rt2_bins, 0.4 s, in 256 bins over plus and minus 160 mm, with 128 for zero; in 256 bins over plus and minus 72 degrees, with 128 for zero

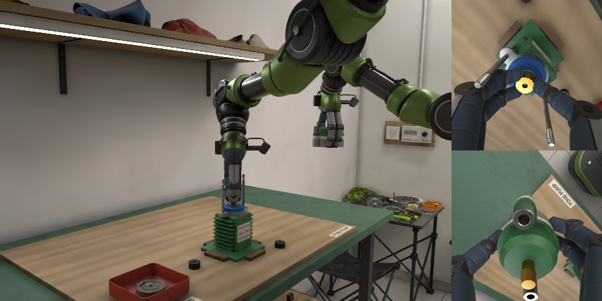R 592 -372 249, 0 0 -100, -75 66 0, 49, tips 0 -33 145, 12 33 146, -12 33 146. L 639 7 144, 4 -6 -100, -66 75 -7, 10, tips 0 14 144, 12 -13 146, -12 -12 145. Base. Camera 60 715 366, 64 -76 -12, -76 -65 0

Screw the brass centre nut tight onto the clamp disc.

0 128 128 128 128 128 128 187 128 128 128 128 128 128 128 128 128 128 126 128 128 128 201 219 128 139 131 128 119 130 128 119 130 128 128 128
